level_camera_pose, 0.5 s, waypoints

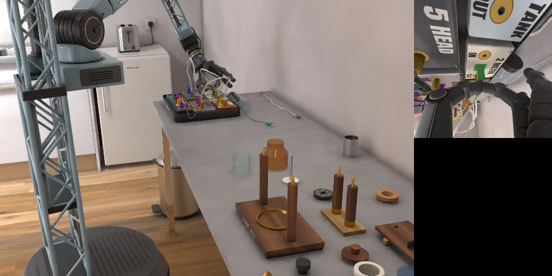R 16 509 2150, 42 75 -51, 88 -21 42, 0, tips 0 -12 159, 30 95 176, 0 6 162, -30 95 176. Base. Camera 599, -1 33 94, 100 3 0
R504627788542575449588479542000t500500500i500500500m500500500r500500500 B500500500

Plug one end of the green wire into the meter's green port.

R504628789541577451588479542000t500507496m500487492
